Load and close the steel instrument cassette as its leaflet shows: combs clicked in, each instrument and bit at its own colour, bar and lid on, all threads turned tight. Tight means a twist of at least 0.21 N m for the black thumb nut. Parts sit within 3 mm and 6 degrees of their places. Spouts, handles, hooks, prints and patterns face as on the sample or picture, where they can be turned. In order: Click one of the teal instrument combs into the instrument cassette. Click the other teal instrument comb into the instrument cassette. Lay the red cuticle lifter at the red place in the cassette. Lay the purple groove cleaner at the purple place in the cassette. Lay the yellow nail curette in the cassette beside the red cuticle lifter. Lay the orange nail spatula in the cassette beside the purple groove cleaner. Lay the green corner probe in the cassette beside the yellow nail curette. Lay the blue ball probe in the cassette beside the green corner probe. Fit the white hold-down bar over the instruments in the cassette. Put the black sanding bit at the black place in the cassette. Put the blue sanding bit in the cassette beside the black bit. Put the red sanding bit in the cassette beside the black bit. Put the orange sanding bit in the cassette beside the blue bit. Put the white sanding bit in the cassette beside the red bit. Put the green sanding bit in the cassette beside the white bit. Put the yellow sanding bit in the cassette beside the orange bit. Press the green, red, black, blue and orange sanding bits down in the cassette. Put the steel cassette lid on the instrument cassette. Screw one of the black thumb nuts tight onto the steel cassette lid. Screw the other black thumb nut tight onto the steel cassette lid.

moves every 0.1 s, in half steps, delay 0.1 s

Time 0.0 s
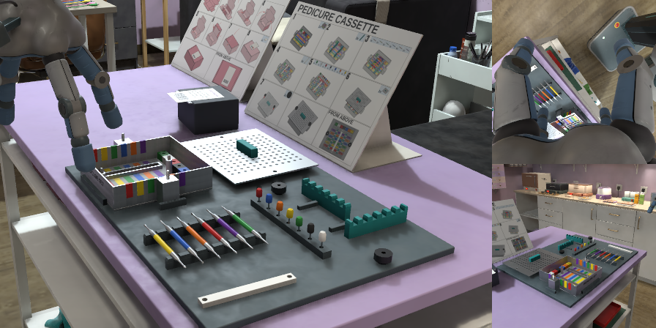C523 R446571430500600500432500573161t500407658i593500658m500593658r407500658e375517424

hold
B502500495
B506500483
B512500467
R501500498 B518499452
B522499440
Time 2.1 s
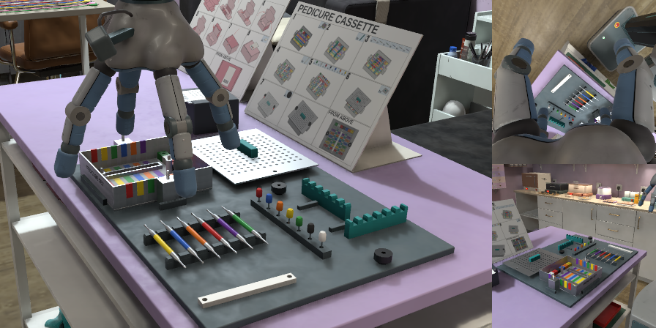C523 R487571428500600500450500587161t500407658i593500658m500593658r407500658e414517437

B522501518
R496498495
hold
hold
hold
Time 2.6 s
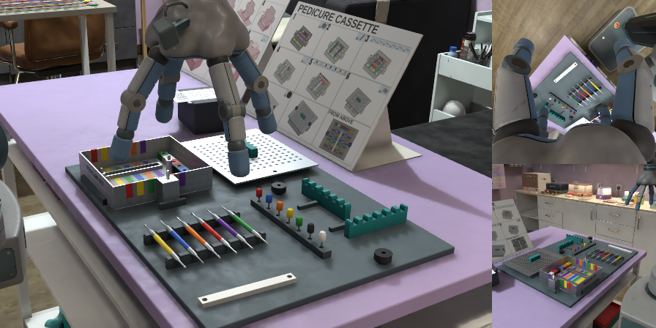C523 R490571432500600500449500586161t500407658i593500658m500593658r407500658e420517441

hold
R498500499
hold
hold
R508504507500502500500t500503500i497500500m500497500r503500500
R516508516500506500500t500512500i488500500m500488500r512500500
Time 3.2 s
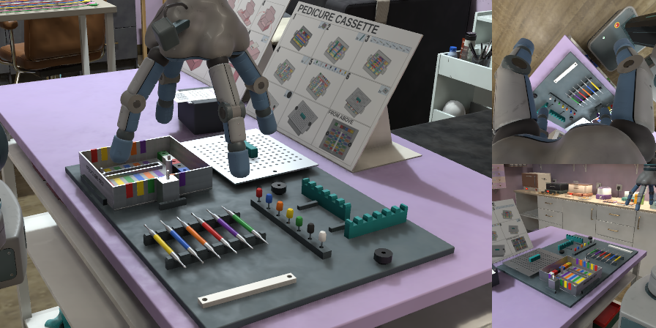C523 R491571432500600500449500586161t500407658i593500658m500593658r407500658e420517441

R527512525500508500500t500512500
R533514531500510500500t500511499i489500499m500489499r511500499
R536516533500510500500t500511499i490500499m500490499r510500499
R536516533500510500500t500512500i489500500m500489500r511500500
R534516532500510500500t500513500i488500500m500488500r512500500
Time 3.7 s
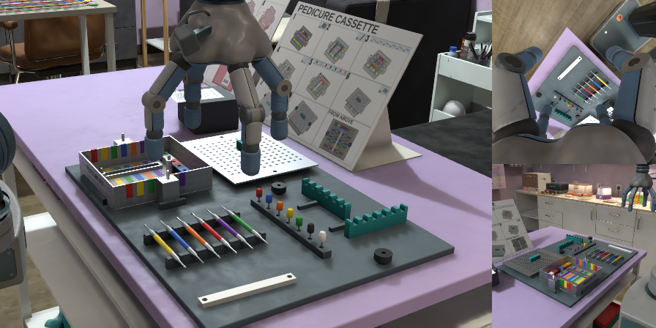C523 R499575440500600500457500590128t500428657i575500657m500575657r425500657e428518444

R533516534500510500500t500513500i488500500m500488500r512500500
R535516535500512500500t500512500i488500500m500488500r512500500
R535516535501512498500t500512500i488500500m500488500r512500500
R536516533501510498500t500512500i488500500m500488500r512500500
R534516532500510500500t500512500i488500500m500488500r512500500
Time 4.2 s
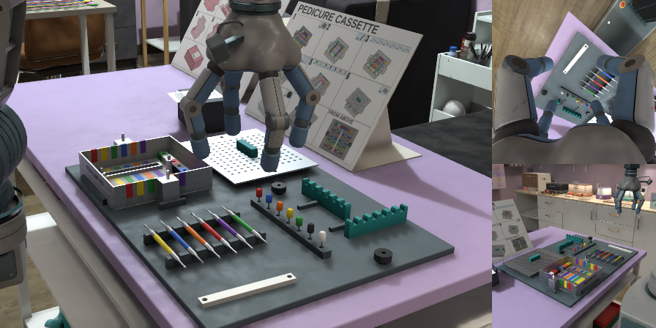C523 R507579448500600500466500594094t500446657i559500658m500559658r441500658e437519447

R536516533500510500500t500512500i488500500m500488500r512500500
R535516535500510500500t500512500i488500500m500488500r512500500
R534516532501510498500t500512500i488500500m500488500r512500500
R534516532499512497500t500512500i488500500m500488500r512500500
R533516534498512499500t500512500i488500500m500488500r512500500
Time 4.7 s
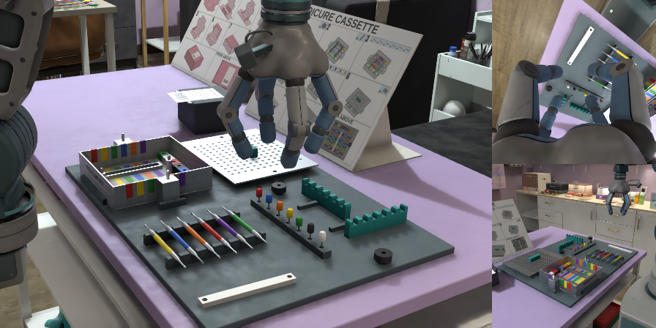C523 R517583457500600500475500597057t500465657i541500658m500541658r459500658e446521452

R535516535500510500500t500505500i488500500m500488500r512500500
R536518533500510500500t500505500i489500500m500489500r511500500
R534518532500510500500t500511496i485500494m500485494r515500494
R533516534500510500500t500503500i496500500m500496500r504500500
R533516534501512498500t500510495i483500492m500483492r517500492
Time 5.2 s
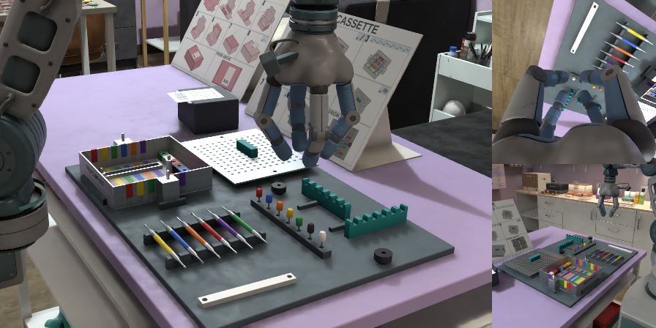C523 R526588466499600500484500599024t500479656i522500655m500522655r478500655e456524458

R534518532501512498500t500496502i503500502m500503502r497500502
R534520532500510500500
R534520532500510500500i508500504m500508504r492500504
R534522532501512498500
R533522531499512497500
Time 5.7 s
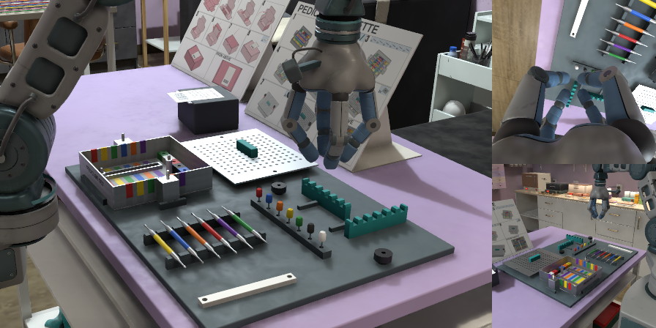C523 R535593474499600500495500600028t500476657i523500657m500523657r477500657e465529463

R533522531498510499500
R533522534500510500500
R533524531500512500500
R532526528501512498500
R531526530501510498500
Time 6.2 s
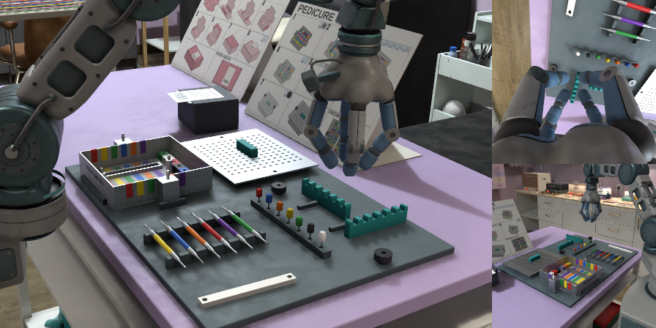C523 R544599483499600500505500600029t500476658i524500657m500524657r476500657e474534470

R531528530500510500500
R531530530500510500500
R529530529501510498500
R528530526499510497500
R527532525498512499500
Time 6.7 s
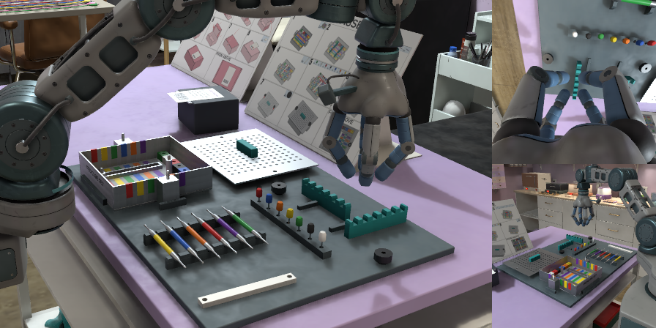C523 R552607490500600500515500599029t500476658i524500657m500524657r476500657e482542476

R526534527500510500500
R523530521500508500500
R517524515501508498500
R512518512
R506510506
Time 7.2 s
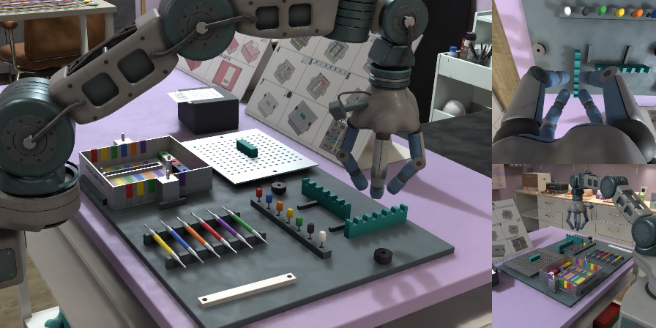C523 R558614496500600500523500597029t500476658i524500657m500524657r476500657e487549481

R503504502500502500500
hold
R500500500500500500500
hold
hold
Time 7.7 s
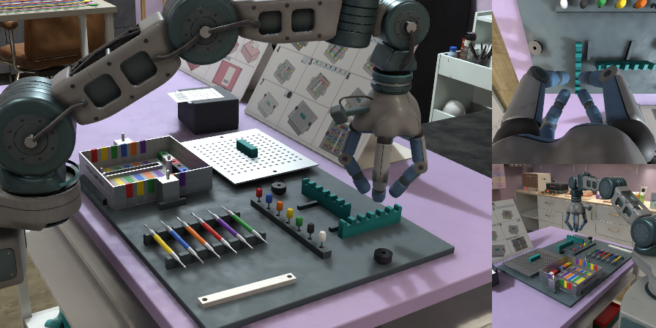C523 R558615496500600500524500597029t500476658i524500657m500524657r476500657e488549481

R497496501
R493492500
R484492500
R479498499
R478512501
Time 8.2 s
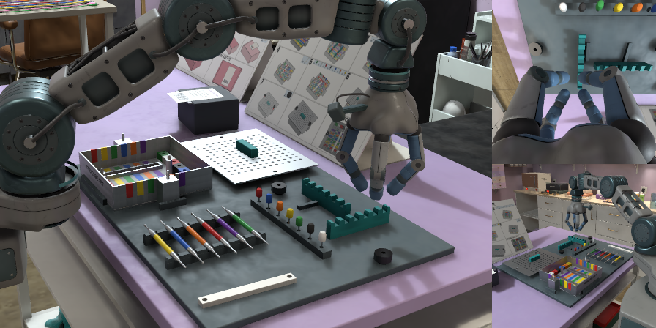C523 R555614497500600500524500597029t500476658i524500657m500524657r476500657e485546480

R479524499
R484528500
R489524498
R495518501
R497510501
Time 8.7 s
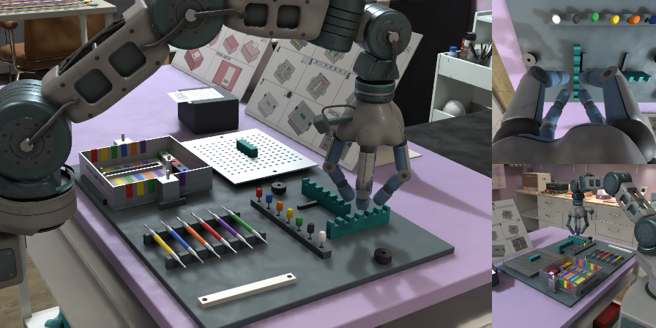C523 R552620496500600500524500597029t500476658i524500657m500524657r476500657e483544479

R498504499
hold
R500500500
hold
hold
R491508499
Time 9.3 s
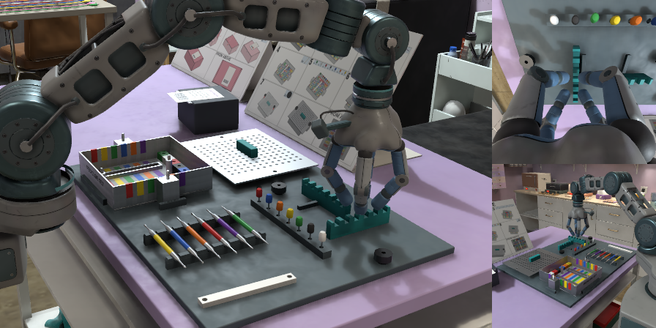C523 R552621496500600500524500597029t500476658i524500657m500524657r476500657e483544479

R485518498
R487524499
R493526500
R496522500
R498514499
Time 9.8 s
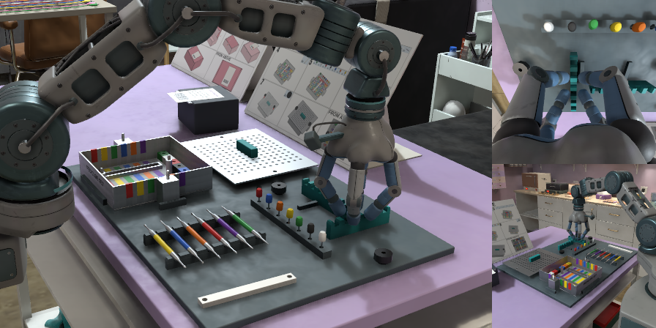C523 R549627496500600500524500597029t500476658i524500657m500524657r476500657e482543478

R500506500
hold
R500500500
Rt500505500i496500500m500496500r504500500
hold
Rt500505500i496500500m500495500r505500500
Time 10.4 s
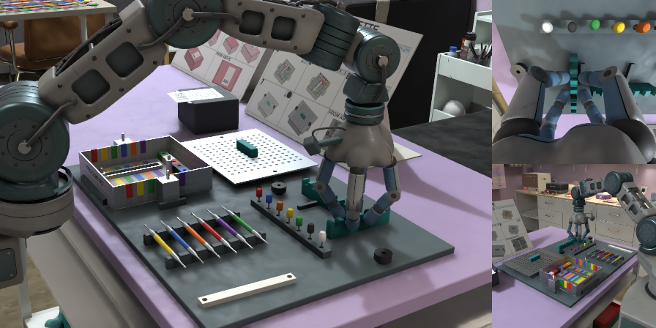C523 R549627496500600500524500597023t500479658i521500657m500521657r479500657e482543478

Rt500503500i498500500m500495500r505500500
Rt500507497i490500496m500491496r509500496
Rt500520488i471500482m500471482r528500482
Rt500530479i456500465m500457465r543500465
Rt500532477i454500460m500454460r545500461
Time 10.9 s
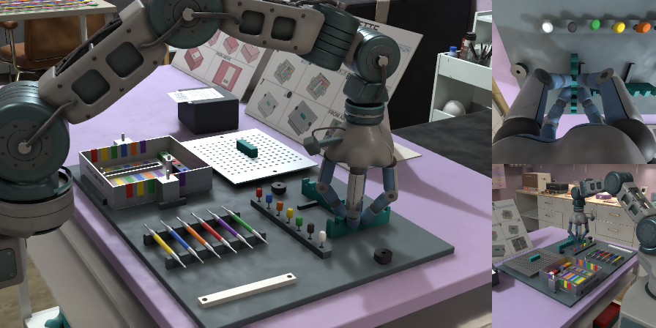C523 R549627496500600500524500597015t500484656i518500656m500517656r483500656e482543478

Rt500530478
Rm500456461
Ri456500462
Rt500529479r543500463
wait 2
R500488500
R497474501
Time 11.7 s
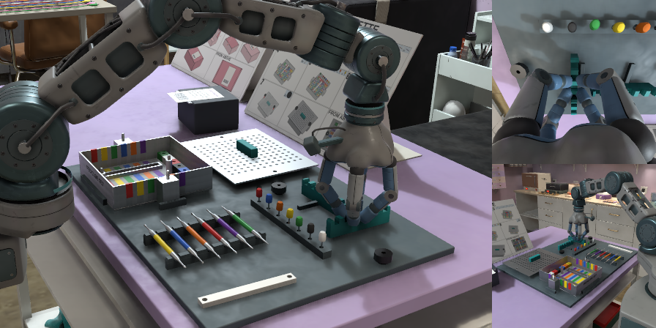C523 R549627496500600500524500597014t500484655i517500656m500517656r484500656e482543478

R487454506
R473440514
R447436526
R425442536e438450495
R409460543e431452494
